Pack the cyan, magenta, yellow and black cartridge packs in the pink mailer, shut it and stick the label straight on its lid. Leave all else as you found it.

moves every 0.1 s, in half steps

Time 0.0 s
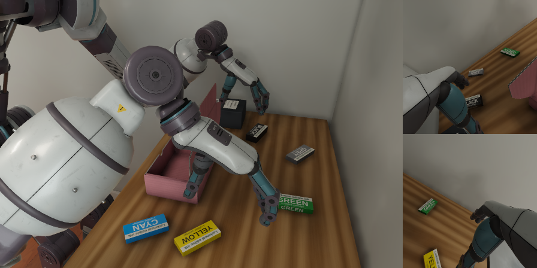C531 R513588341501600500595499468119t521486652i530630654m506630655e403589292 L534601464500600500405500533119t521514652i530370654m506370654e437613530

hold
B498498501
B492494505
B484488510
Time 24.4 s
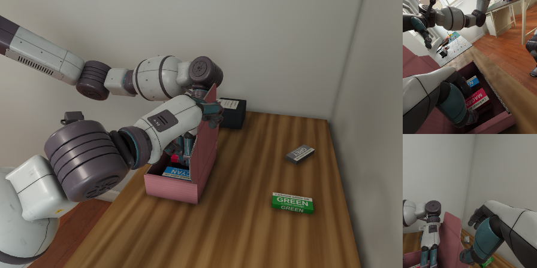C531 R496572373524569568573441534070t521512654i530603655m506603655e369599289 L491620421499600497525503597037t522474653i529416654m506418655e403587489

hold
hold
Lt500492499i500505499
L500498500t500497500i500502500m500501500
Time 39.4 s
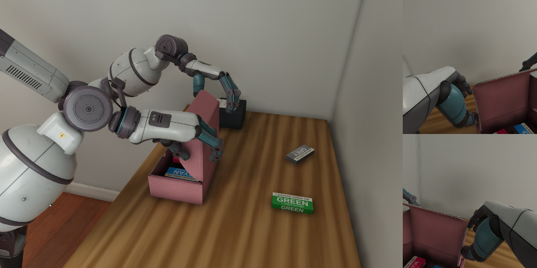C531 R499589380538585536592468478050t520523653i530593655m506593655e371608308 L513589436518585451408532522051t520478654i530407655m506407655e382606490

R511500515507468501500t503500500 L502502480494532503500t503500500
R508500512504468498500 L501500482494532500500
R505500513504474498500 L499500486496526499500t503500500
R505498510503482497500t503500500 L500498492496518499500t503499500
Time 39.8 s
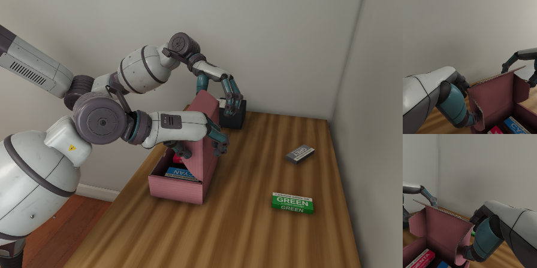C531 R501589383529584545595468498051t520522653i530593655m506593655e373602301 L512589432505584446415532541051t521478654i530407655m506407655e387601491

R503500506504490498500t504501500 L500500494497510500500
hold
R500498500
hold
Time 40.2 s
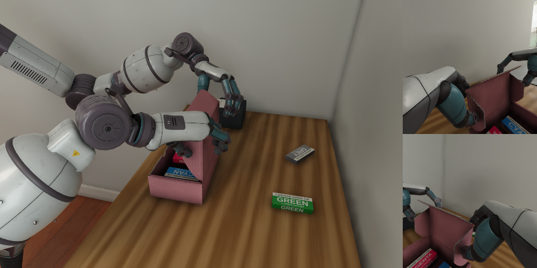C531 R501589384528583548595468502051t521522653i530593655m506593655e374601299 L512589431503583445417532545051t521478654i530407655m506407655e389600491

R499498501499500499500 L500500500500500500500t503498500
R499500504496494496500 L499500499503506494500
R499500507491488492500t503501499 L496500496504512487500t503498500
R499498507488482486500 L493498493505518483500t503498499
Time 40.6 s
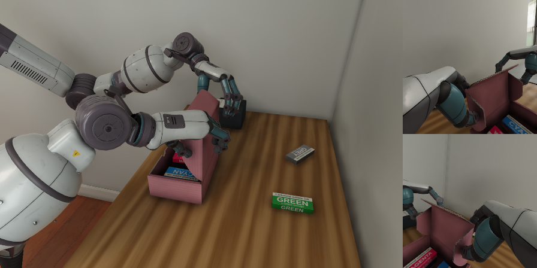C531 R501589385528584546593465507051t522522653i530593655m506593655e374600298 L512589431504584446420535549050t522478654i530407655m506407655e389600491

R496498510485478484500t503502500 L490498493506522478500
R496498510485478484500 L490498493506524478500
R495500512485476484500 L491500492506524478500
R495500512486478482500 L493500493506526478500t502499500
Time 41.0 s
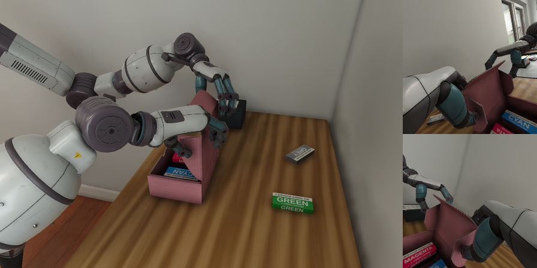C531 R500588387531585542586456526050t523523653i530593655m506593655e375596292 L510588430508586449435544562050t522477653i530407655m506407655e389599491

R492504512486480482500t501501500 L490500493506524476500
R484508512489486482500 L484504497503518476500t501499501
R478512510491490481500 L477510501500510479500t500499501
R475514510492494479500t500501500 L475514504498506479500
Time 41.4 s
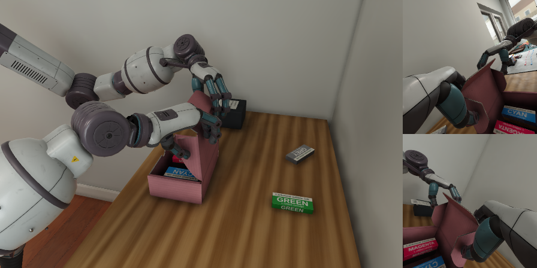C531 R497589388538585538576448539050t523523653i530593655m506593655e373595288 L508589429516585450452551571050t523477653i529406655m506407655e387600492

R475516510492496479500 L472516504498506479500
R474518511493496478500 L472520504497506476500t499499500
R472524510492496476500 L472522504496504475500i501501500
R473526508492496476500 L472526504496504475500i501502500
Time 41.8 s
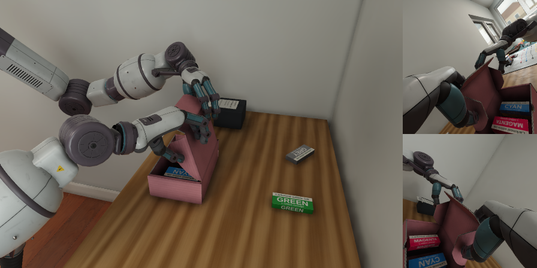C531 R492592390550580534566440545050t522523653i530593655m506593655e366599287 L502592430528580448464559572051t522477653i530406655m506407655e379607493

R475526510490496475500t500501501 L472526504496504475500
R476526508490496475500 L473526503497504473500
R476528508490496475500 L475528504497504473500e454534482
R479528508490496475500 L476530503497504473500e457532479
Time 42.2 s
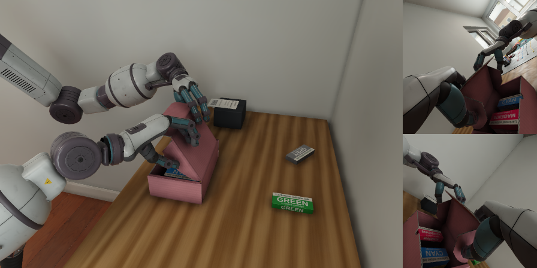C531 R487596391562572531553432551050t521523654i530594655m506593655e358604287 L497596431541573445478566572050t521477653i530406655m506407655e369613491

R482532505490496478500 L479532502499504475500i500502499e459528479
R485528502492496482500t501501499i500499500 L482530502499504477500t501499499i500502499
R489522498494494489500 L486526506499506483500
R495514490497490500500 L496518513501510496500i500502500
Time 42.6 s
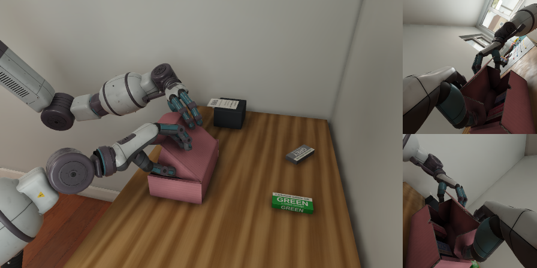C531 R484601392570565529543429557051t521523653i530594655m506593655e352607286 L494601432551565443492569572051t521478653i530407654m506407655e362618488

R501504482499486510500 L507508520506512508500t501498500
R503500476498484517500 L511502521509514517500i500503500
R502502477498484520500 L509502519511514518500
R499504483498484520500t500500501 L505506515511516518500t500501501
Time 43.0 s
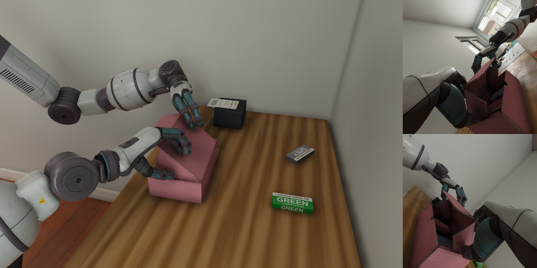C531 R484602389561572534543434562050t522523653i530593655m506593655e361591272 L495602436540571442493565576049t522476653i530406654m506407655e369612493

R499508489500482521500t500499500 L503510511509516519500i500503500
R500508492500482521500 L502512507511516521500t500501500i500503500
R501510490498482523500e563376457 L502512507511516521500
R498514493498484520500e555392472 L499516507511516518500
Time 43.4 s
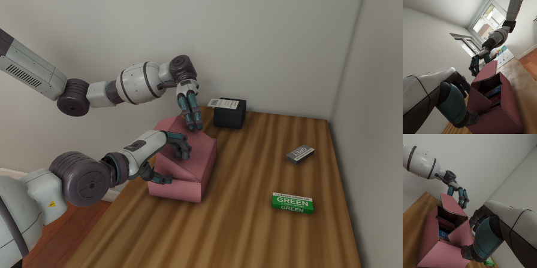C531 R483604387548578539543440567051t522523653i530594655m506593655e372569262 L494604437526579444493559580050t521477653i530406655m506407655e377606496

R500516494498486517500i500498500e547410484 L499518507509514517500i500504500
R498522496498486517500i500499500e535444497 L499524504509512517500
R498524496497486519500 L497528503509514517500
R497524500498486517500 L499526501509512514500i500505499
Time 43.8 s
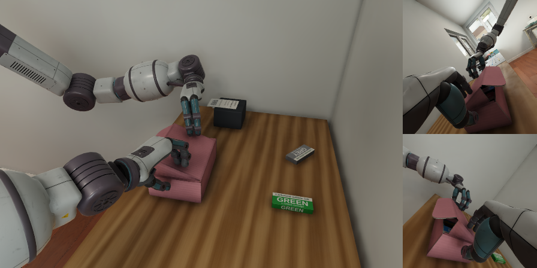C531 R482609386532585542543447573050t522522653i530593655m506593655e379558261 L493609439509585447495553585050t521477653i530406655m506407655e384601497

R497518503501490514500 L499520501508510510500
R499512501500494508500 L499514501
R499504501 L499506501503502503500
hold
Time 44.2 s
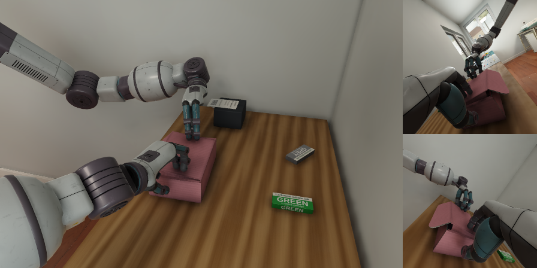C531 R481612386525587544543450575050t522522653i530593655m506593655e379561263 L493612439502586450496550586050t521477653i530407654m506407655e387599497

hold
R504492498 L504494498
R508482497 L510482498
R513468495e508482497 L515468498
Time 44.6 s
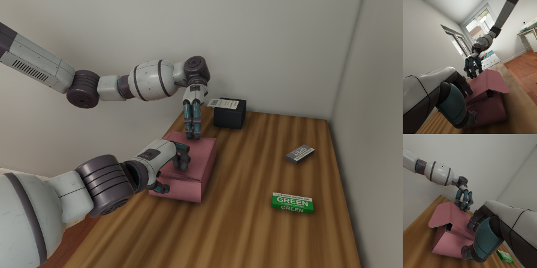C531 R481610386525587543543450575050t522522653i530593655m506593655e380561263 L494610439502587450496550587048t521477653i530410654m506407655e388598497

R517460494e510478498 L518462498i499500500
R522456490e510478498 L521458498
R524460489e510482501 L525458499i500498500
R522468490e508488500 L525468499i501497500
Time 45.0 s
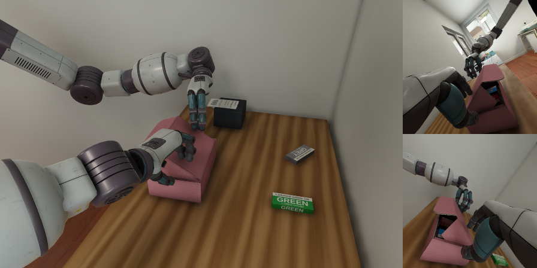C531 R485602384525587543543450575050t522522653i530593655m506593655e382556263 L498602439502587450496550587049t521477653i529409654m506407655e393594496

R518474492e507492501 L523474499
R511488494e504496501 L514486499
Re500498500
hold
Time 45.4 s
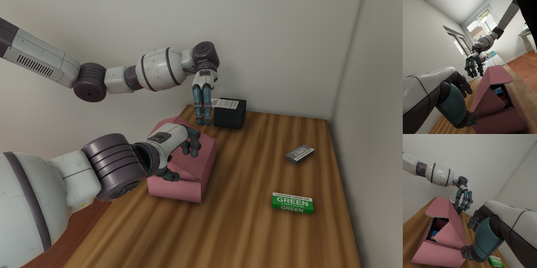C531 R488599383525587543543450575050t522522653i530593655m506593655e383555263 L501598439502587450496550587050t521477653i530407654m506407655e396591495

R500500500
hold
hold
R495492506500508500500 L514500488506502500500
R489484509501518499500 L526498478511506499500
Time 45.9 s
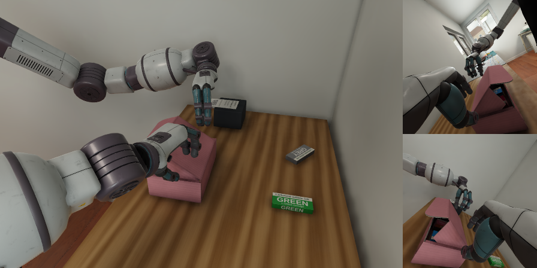C531 R488599383525587543544450575050t522522653i530593655m506593655e383554262 L502599438502587451496549587050t521477653i530407654m506407655e397590495

R485476513501520499500e502448480 L532494467514508499500
R484480515501518499500e497480489 L530498470514506499500
R485480519501518499500e491512498 L528500472511506499500
R487482520501518499500e485542505 L527502473511506499500
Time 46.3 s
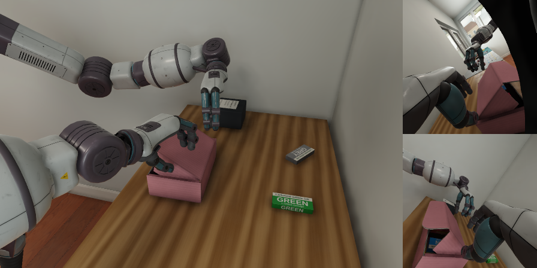C531 R485594386532586540554449567050t522522653i530593655m506593655e382549260 L508599432500591459501541591050t521477653i530407654m506407655e405583489

R491478519501518499500e482558511 L527498473513504498500
R491482516501518499500e482566516 L527500473513504498500
R490480523500522497500e484576526 L527508468513506498500
R487470547500532497500e491598554 L523526451514506499500
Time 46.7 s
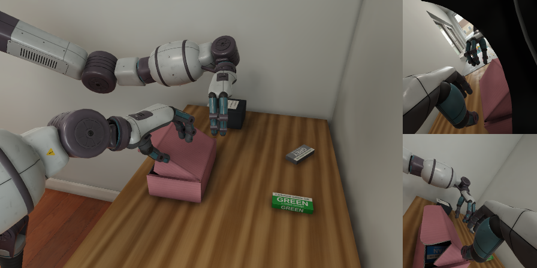C531 R483590390538586536562448559050t522522653i530593655m506593655e379561263 L513599427499594467505533594050t521477653i530407654m506407655e412577483

R485462567501542496500e503614583 L520546437517506499500
R476466583501546496500 L512564427517506499500
R466476591501546496500 L506570427513506498500
R453492593501544496500 L486566444508504500500
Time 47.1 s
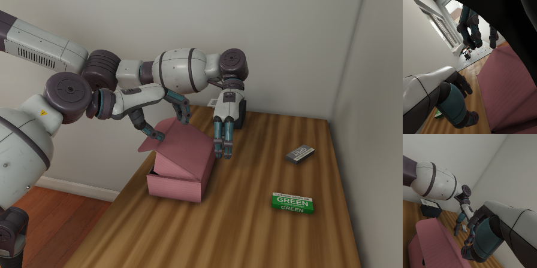C531 R479583404548584524576446538050t522522653i530593655m506593655e381583282 L516611413497597477509523597050t521477653i530407654m506407655e417574472

R446506589500538494500e509586627 L470550467504502498500
R446514578498530496500e504566609 L467532489
R456514563498522496500e501548588 L476516497
R478526536499514499500e494532554 L489504501
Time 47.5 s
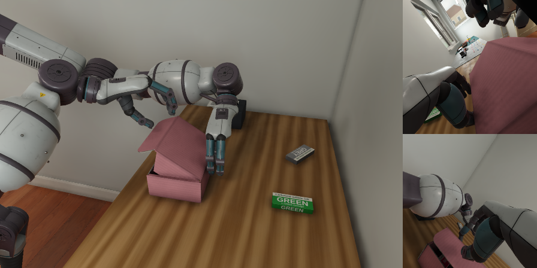C531 R470584419554583514581444519050t522522653i530593655m506593655e381598304 L511619409498598479510521597050t521477653i530407654m506407655e413581472

R501542511e488518519
R518546498e487508499
R524542495e491506495
R529536494e496502496
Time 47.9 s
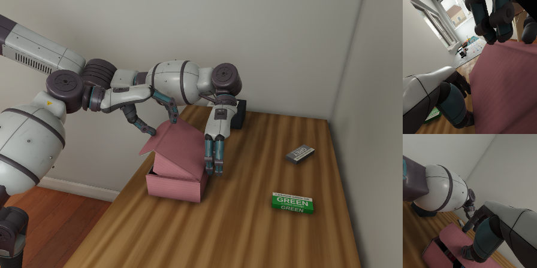C531 R472592420555583512581444517051t522522653i530593655m506593655e379600306 L511619409498598479510521597050t521477653i530407654m506407655e412581472

R532532494t499501500e498500496
R532522494
R525516493
R515508495
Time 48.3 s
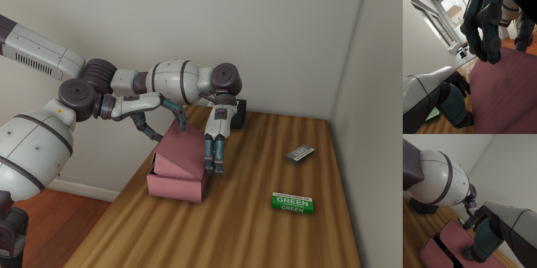C531 R478597419554583512581444517052t522521653i530593655m506593655e380600306 L511619409498598479510521597050t521477653i530407654m506407655e412581472

R507504498t499502500 L500500500
Rt499503501 Lt501500501i500500501
hold
hold
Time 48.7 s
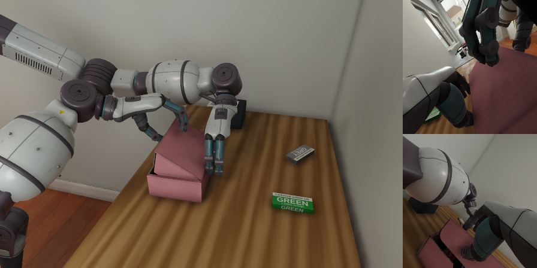C531 R478597419554583512581444517051t522521654i530593655m506593655e380600306 L511619409498598479510521597051t520478654i530406655m506407655e412581472

R504506498500500503500t499503500 Lt501498500i500502500m500502500
R504510498500500506500t499504499 Lt501494500i500506500m500506500
R506512497498498509500 Li500507500
R504514496496498510500t498503499 Lt501494500m500504500
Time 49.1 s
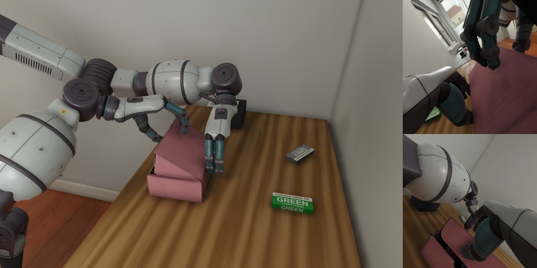C531 R479599418550586512584448518049t522524653i530593655m506593655e380600306 L511619409498598479510521597041t520474654i530411655m506412655e412581472

R505516494496498513500 Lt501495499i500504499m500502499
R504520496496500513500 Lt502490498i500507498m500504499
R501524499496500513500 Lt502489498i500509498m500504499
R499528499496500513500t497501500e509494502 Li500507499
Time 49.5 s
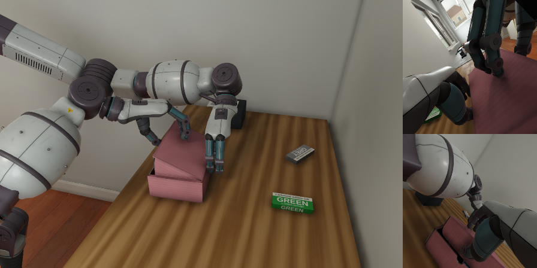C531 R478603418542590510588457520049t522524653i530593655m506593655e382598307 L511619409498598479510521597026t521464652i529417654m506416654e412581472

R500520500495498517500e516486503 Lt501497500i500503500m500501500
R503510500495498523500t497500500e527480509 Lt500501500i501500500m500499500
R506502500496500526500e532476515 Lt500503500i501499500
R506504500494500527500t497502499 L499498501t500504500i500498500m500498500
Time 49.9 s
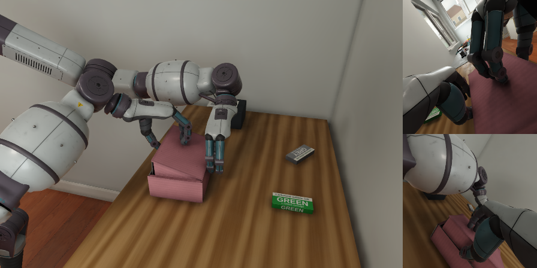C531 R478605418528596507593471521052t521521654i530594655m506593655e386595309 L511619409498598479510521597027t521464652i530417654m506416654e412581472

R506502500493500526500 L506474500t500504501
R500506500494500524500t497504499 L510448504499498499500t500503501
R499508501494500522500t498505499 L510424528493488499500t500502501i501499501
R496512502494500519500 L501426561489474501500t500503501i501498501m500499501
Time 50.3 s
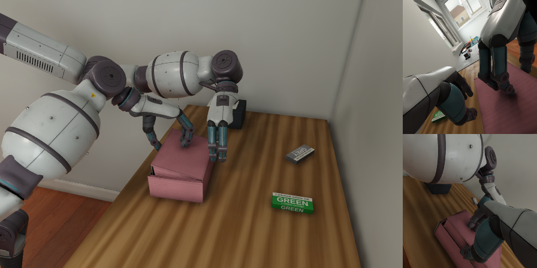C531 R477606418513599504597487522052t519522653i530595655m506593655e391592312 L512608412499597477505523597032t521468653i530415655m506415654e413579474

R496516502495500517500t500504500 L490440591484462499500
R494520503495498514500 L481456607480454498500i500499500
R494522503498498511500t501502500i500496499 L477464614477450498500
R494518503499500507500t502499500i500496499 L476466613477448498500
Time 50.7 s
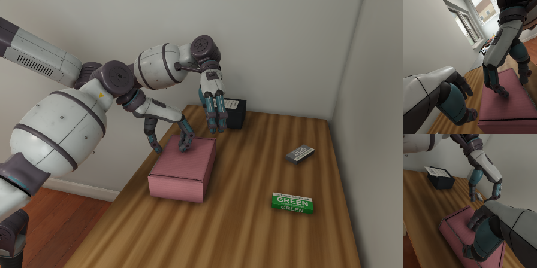C531 R476610418505600502597495522048t520526653i530593654m506594654e393591315 L509598433510593466475536590036t521470654i530414655m506414655e399589492

R497512500499500504500t502497501i500497500 L474470614477448498500
R500504500i500500501 L474476614479448497500
R500490500 L474486617480448495500
R500474494i500502500e511486494 L474496617480448492500
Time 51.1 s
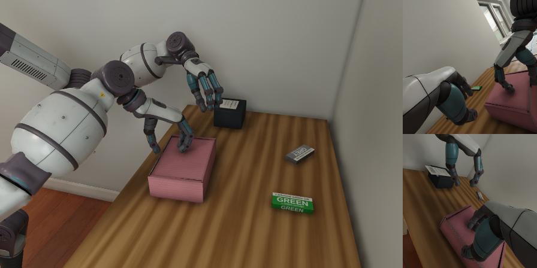C531 R476609418503600501597496523050t521523654i530592655m506594654e393591315 L505593455526587459446548569036t521470654i530414655m506414655e379600506

R494456471e507480474 L472510617480448490500
R489450447e499480456 L471520615482448487500
R489458438e491486451 L473532610485448487500
R490474448e491490459 L473540607487448485500
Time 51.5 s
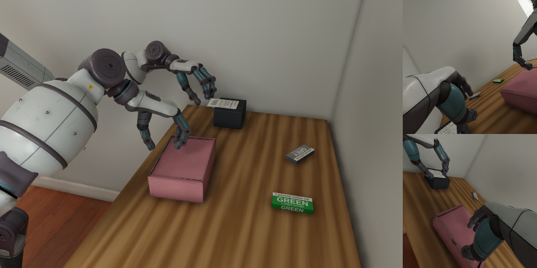C531 R474600408504600501597496522051t521523654i530594655m506593654e393587308 L500596478548579462431561540036t521470654i530414655m506414655e356610509

R494488471 L474546609487448485500
L474548609487448485500
L475548607488448484500
L479548597489452485500
